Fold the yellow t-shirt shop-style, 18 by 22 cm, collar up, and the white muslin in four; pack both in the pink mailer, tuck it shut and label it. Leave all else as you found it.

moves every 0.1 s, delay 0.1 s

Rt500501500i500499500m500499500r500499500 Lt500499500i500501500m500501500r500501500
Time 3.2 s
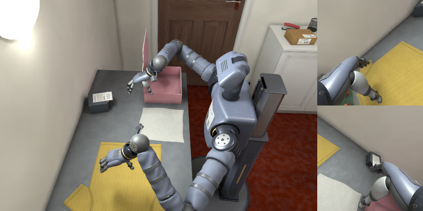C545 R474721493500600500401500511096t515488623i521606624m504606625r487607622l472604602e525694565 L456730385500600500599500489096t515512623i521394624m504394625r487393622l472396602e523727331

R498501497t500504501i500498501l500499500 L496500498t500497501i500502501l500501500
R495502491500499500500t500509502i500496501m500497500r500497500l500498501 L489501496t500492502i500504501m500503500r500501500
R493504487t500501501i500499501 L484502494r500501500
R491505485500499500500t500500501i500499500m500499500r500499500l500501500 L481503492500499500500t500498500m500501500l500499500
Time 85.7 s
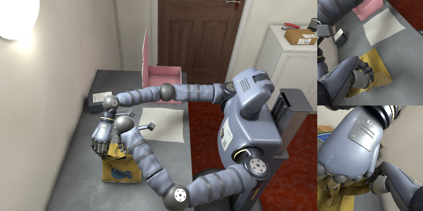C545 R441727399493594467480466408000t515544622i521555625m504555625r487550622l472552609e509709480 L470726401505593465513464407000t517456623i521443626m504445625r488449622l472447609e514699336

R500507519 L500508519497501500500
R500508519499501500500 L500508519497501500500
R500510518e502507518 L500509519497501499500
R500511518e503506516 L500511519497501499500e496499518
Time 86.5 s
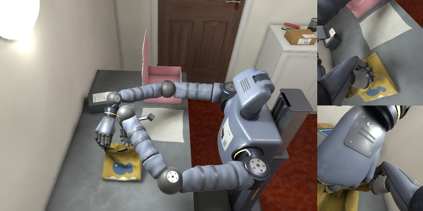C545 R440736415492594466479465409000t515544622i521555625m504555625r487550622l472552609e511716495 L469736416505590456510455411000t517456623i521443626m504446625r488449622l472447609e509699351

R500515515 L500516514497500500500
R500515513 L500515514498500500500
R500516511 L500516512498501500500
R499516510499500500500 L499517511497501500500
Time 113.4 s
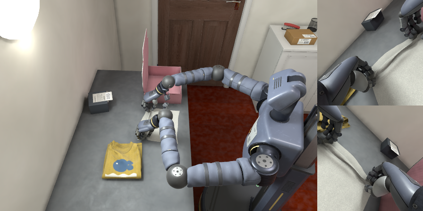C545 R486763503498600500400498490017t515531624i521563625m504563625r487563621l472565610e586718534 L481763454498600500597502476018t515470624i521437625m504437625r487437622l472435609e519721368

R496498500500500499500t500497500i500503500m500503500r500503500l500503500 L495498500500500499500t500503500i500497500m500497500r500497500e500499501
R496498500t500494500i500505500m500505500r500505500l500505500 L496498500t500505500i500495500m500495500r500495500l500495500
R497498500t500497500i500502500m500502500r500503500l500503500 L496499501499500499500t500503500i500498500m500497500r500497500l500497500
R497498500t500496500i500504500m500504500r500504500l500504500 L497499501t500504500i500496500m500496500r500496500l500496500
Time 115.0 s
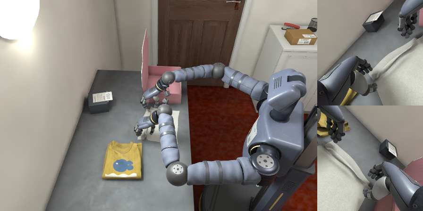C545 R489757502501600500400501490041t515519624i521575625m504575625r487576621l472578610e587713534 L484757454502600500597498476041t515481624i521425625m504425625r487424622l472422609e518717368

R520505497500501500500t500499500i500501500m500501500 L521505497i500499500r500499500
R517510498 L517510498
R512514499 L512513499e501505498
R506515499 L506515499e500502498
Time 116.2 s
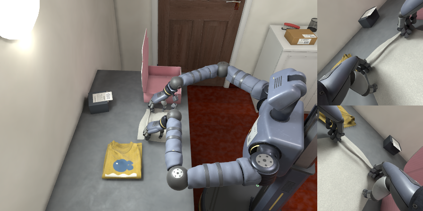C545 R499764501501600500400501491044t515518624i521576625m504576625r487576621l472578610e594716541 L494764453502600500597498476043t514482624i521424625m504424625r487423622l472422609e519721366

R500503500 L500502500
R500504500 L500502500
R500505500 L500502500
R501505500 L500502500
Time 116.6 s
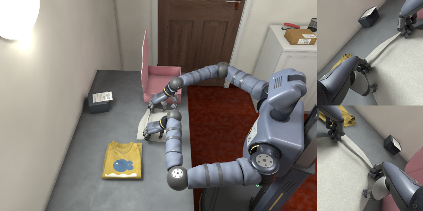C545 R499765501501600500400501491043t515518624i521576625m504576625r487576621l472578610e594717541 L494765453502600500597498476043t514482624i521424625m504424625r487423622l472422609e519721366

R501506500 L500502500
Rt500503500i500497500m500497500r500498500l500498500 L500503500t501497500i500503500m500503500r500503500l500502500
Rt500507500m500499500r500495500l500495500 Lt501495500i500502500m500501500r500506500l500505500
Rt501514498i500493499m500497499 L500503500t500498500i500503500m500502500r500503500l500502500
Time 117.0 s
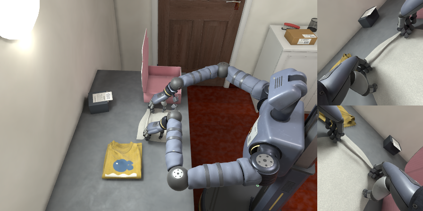C545 R499765501500600500400500491042t515518624i521575625m504575625r487575621l472577610e594717541 L494765453501600500597499476041t515481624i521425625m504425625r487425622l472423609e519721366

Rt501519496i500490498m501496499r500496500l501496500 L500504500t500494499i500503500m500501500r500505500l500505500
Rt501516496i500491498m501495499r500496500l501497500 Lt500498500m500503500r500502500l500502500
R501506500t501510498i500493500m500495500r500496500l500496500 L500504500t500498500i500501500m500501500r500503500l500503500
Ri500495500m500496500r500496500l500496500 Lt501492499i500505500m500502500r500502500l501502500
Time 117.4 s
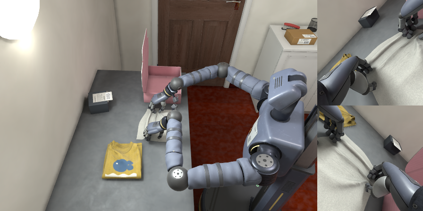C545 R499766501500600500400500491016t516537621i521566623m504570623r487569621l473572610e594717541 L494765453501600500597499476034t515476624i521427625m504428625r487430622l472428609e519722366

Rt500500501i500498501m500498501r500496500l500496500 Lt500499500i500501500m500500501
R501506501t499497502m500498501r500496500l500495500 Lt500494499i500504500m500502500r500502500l500502500
Rt499495502i500501501r500496500 Lt499504501i500501500r500498500l500498500
Rt499495502 L500505500t500501500i500503500m500504500r500501500l500501500
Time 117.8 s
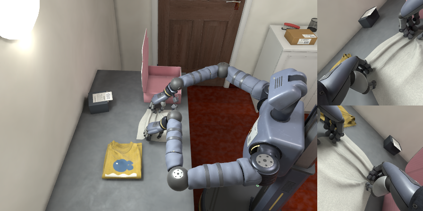C545 R499766501500600500400500491012t516537622i521563624m504566624r487564621l472566610e594717541 L494765453501600500597499476028t515472623i521430625m504429625r487432622l472430609e519722366

R501507501t500495501i500502501r501500500l500500499 Lt500500501i500501500m501500500r500503500l500503500
Rt500493501i500503501m500501501r500503500l500503500 Lt501492499i500504500m500501500
Rt499491502i500504501m500502501r500505500l500505500 Lt501485496i500507498m500502499
Rt499496502i500501501m500499501r500501500l500501500 Lt501483495i500510498m500505499r500502500l500502500
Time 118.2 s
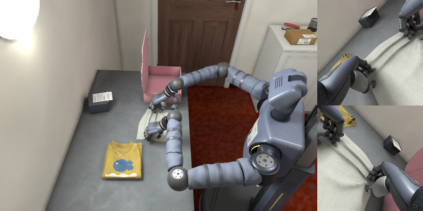C545 R499765501500600500400500491016t516533623i521563624m504565624r488565621l472567609e594717541 L494765453501600500597499476023t516470624i521432625m504431625r487434622l472432610e519722366

R500507501t500503500m500500501r500497500l500496500 Lr500502500l500502500
Rt501510497i500496499m500498499 Lm500503500r500502500l500502500
R499501501500500500500t502516495i500492498m500496499r500496500l500496500 L499501501500500500500t499513504i500494502m500497502l500502500
Lt499507503i500497501m500498501r500502500l500502500
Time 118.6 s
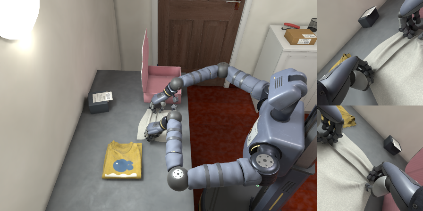C545 R499766501500600500400500491010t516538622i521562624m504564624r487563621l472564609e594717540 L494766453501600500597499476003t516456620i521440623m504437623r487436622l472434610e519722366

Lt500498500i500501500m500500501l500502500
Rt500505499i500496499m500498500r500498500l500498500 Lt501487496i499505499m500502500
Rr500498500 Li499506499m500503500r500501500l500501500
Rt500503499i500496499r500497500l500498500 Lt499513504i500496502m500499502r500497500l500497500
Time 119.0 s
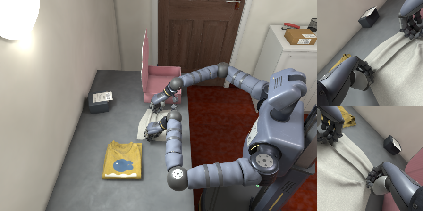C545 R498766501500600500400500491000t517545620i521559624m504561624r488560622l472562609e594717541 L494766453501600500597499476002t516455620i521441623m504437624r487438622l472436610e519722366

Rt500504499m500498500l501498500 Lt499518505i501494502r500497500
Rr500498500 Lt499518504i501493502
Rt500502500m500499500 Lt500506501m500497502
Rt499499501i499497500r500499500l500499500 Lt500503500i500496501
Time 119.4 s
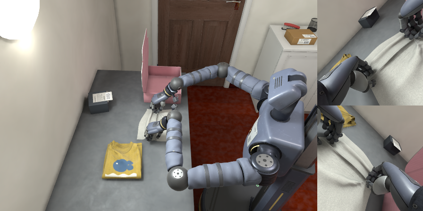C545 R499765501500600500400500491000t517545621i521559624m504559624r488558622l473560609e594717541 L494765453501600500597500476019t515471624i521436625m504437625r487435622l472433610e519722366

Rt499497501i500498500m500501500r500499500l500498500 Lm499497501
Rt499496501i500499500r500499500
Rt499496501m500501501r500498500 Lt500499500
Rt499496502i500501501r500499500
Lt500498500
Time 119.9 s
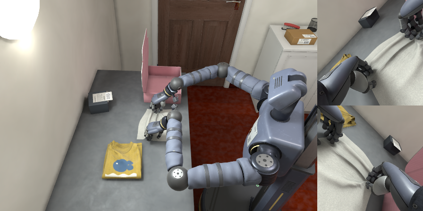C545 R499765501500600500400500491003t516541622i521558624m504560624r488556622l473558609e594717541 L494765453500600500597500476021t515472624i521436625m504436625r487435622l472433610e519722366

Rt500497501i500502501
Rt500499500i500501500r500499500l500499500
Rt500499500 Lt500497499i500501500m500501500r500506500l500506500
Rt500497500i500502500m500501500r500503500l500503500 Lt501490497i500505499m500503499
Rt500494501i500503501m500502501r500507500l500507500 L499504499t501483495i500509497m500505498
Rt500493501i500504501r500508500l500507500 Lt501485495i500509497
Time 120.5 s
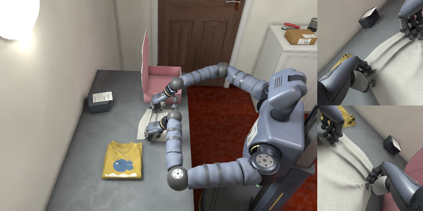C545 R498765501500600500400500491006t515538624i521559625m504560625r488555622l473558609e594717541 L494765453500600500597500476015t516467623i521437625m504437625r487440622l472438610e519722366

R500503500t500494501m500502501r500505500 Lr500501500l500501500
R500504500t500495500i500503500m500502500l500502500 Lt499509503i500496502m500497502
R500505500i500503500m500503500 L500503500t499504502i500498501m500499501r500501500
Lt500500501i500500501m500500501r500501500l500501500
